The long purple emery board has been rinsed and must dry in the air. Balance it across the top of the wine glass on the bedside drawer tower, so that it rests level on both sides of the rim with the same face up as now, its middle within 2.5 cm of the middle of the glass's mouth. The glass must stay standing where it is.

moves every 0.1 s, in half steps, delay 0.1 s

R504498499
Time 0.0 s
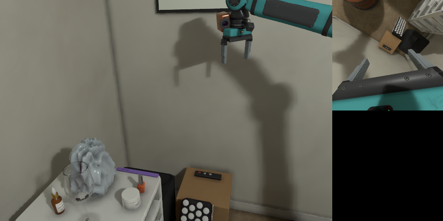C525 R568566508500600500412500453110

R499500496
R493504492500498500494
R474516478501496502500
R450530462504492505493
R426546444505486507500
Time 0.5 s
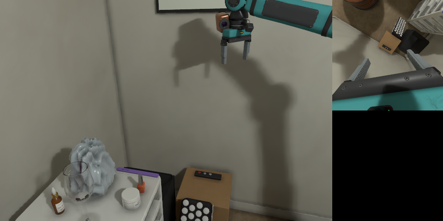C525 R566568507500600500412500452097

R408558431507480508492
R399566424508476510500
R395568421509474512492
R393570420510470513500
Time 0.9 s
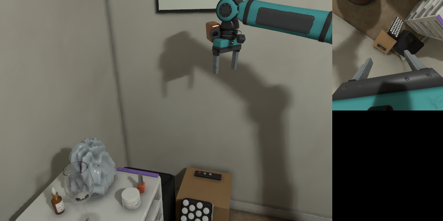C525 R552577497496600504418499443081

R393570420510468515492
R393572420510466515500
R394572420510466515494
R394572420510466515500
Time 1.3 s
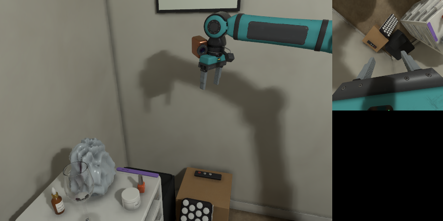C525 R537587486489599508427497432073

R395574421510464515497
R395574421511464517500
R397576421510466515500
R397578421510466515500
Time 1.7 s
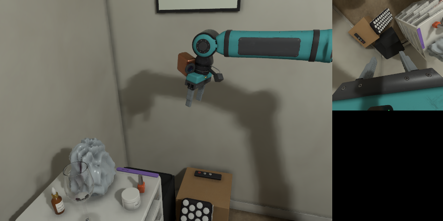C525 R520599474481598511441497419064

R398580422510468515500
R399580424510470513500
R400580424508472514500
R401582425507476512500
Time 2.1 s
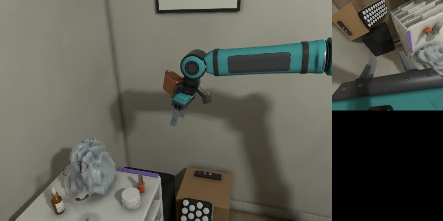C525 R503612462472595512456498410064

R404584428506478510500
R413580434
R423574443502490506500
R438560452
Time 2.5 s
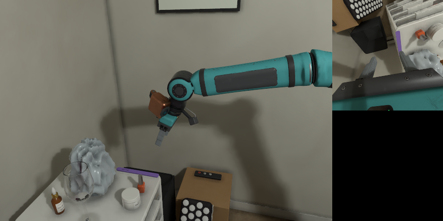C525 R486626450466593512468500405064

R451546464
R468532474
R481518486
R493508492
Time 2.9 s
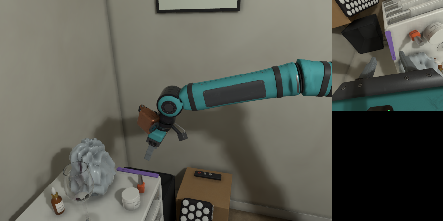C525 R479634445464593512469500405064

hold
hold
hold
hold
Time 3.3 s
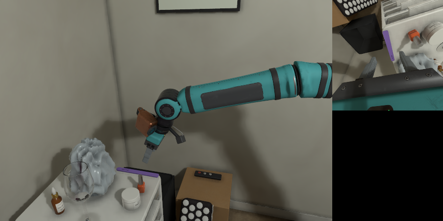C525 R477635444464593511469500405064

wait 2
R504494499
R504492499
hold
R504494499
hold
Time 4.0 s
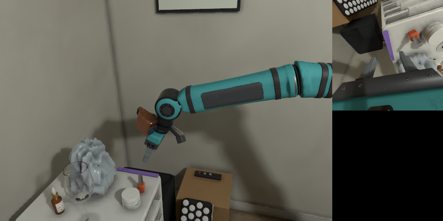C525 R478635444464593511469500405064

hold
R497506499500500500493
R493520499500500500481
R484548498500498500500
R480570497500498500493
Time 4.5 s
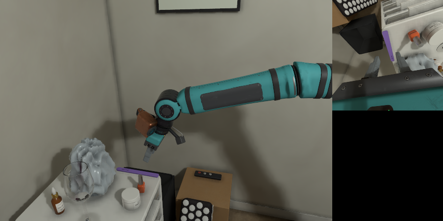C525 R477638444464593511469500405045

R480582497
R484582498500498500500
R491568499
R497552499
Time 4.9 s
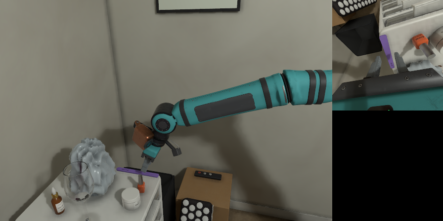C525 R474649444464593511470500404038

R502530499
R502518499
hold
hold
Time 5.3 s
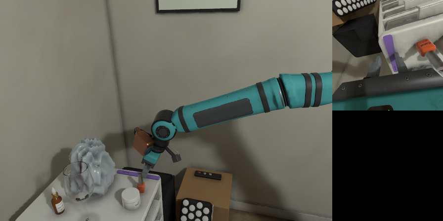C525 R473654444464593511471500404038

hold
R502504499
R502498499
R501486497
R503476497
R507470491
